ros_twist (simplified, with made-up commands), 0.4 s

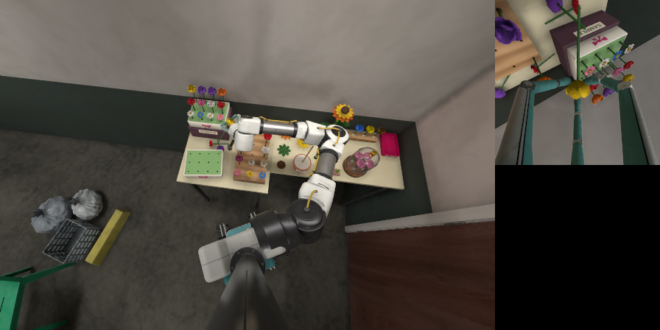R 620 -141 263, 77 2 -64, 61 30 74, 34, tips 0 -22 199, 20 12 199, -21 12 199. Base. Camera 30 -29 1176, 34 -12 -93, -34 -94 0

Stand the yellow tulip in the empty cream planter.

twist: {linear: {x: 0.004, y: 0.237, z: 0.005}, angular: {x: -0.42, y: -0.30, z: 0.21}}
gripper: {position: 0.019}
thumb: {thumb_x: 0.000, thumb_y: 0.000, thumb_z: 0.000}
index: {index_x: 0.000, index_y: 0.000, index_z: 0.000}
middle: {middle_x: 0.000, middle_y: 0.000, middle_z: 0.000}
cmd_vel: {linear: {x: 0.000, y: 0.000}, angular: {z: 0.000}}
